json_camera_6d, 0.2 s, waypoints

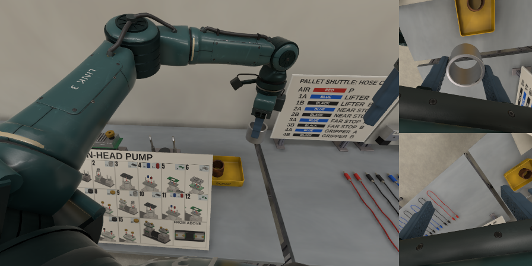R 294 -6 217, 0 77 64, -88 -31 37, 110. L 174 -16 517, -1 76 65, 42 -58 70, 55. Base. Head 29 40. Camera 612, 0 -77 -64
{"right": {"position": [0.294, -0.006, 0.217], "rotation": [-0.478, 0.566, -0.672, -0.878, -0.308, 0.366], "gripper": 0.110}, "left": {"position": [0.174, -0.016, 0.517], "rotation": [-0.908, -0.277, 0.314, 0.418, -0.584, 0.695], "gripper": 0.055}, "base": [0.000, 0.000, 0.000], "head": [0.498, 0.700]}

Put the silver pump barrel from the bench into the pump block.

{"right": {"position": [0.292, -0.007, 0.217], "rotation": [-0.478, 0.566, -0.672, -0.878, -0.304, 0.368], "gripper": 0.110}, "left": {"position": [0.172, -0.017, 0.518], "rotation": [-0.912, -0.267, 0.312, 0.411, -0.585, 0.700], "gripper": 0.045}, "base": [-0.015, 0.075, 0.249], "head": [0.498, 0.700]}
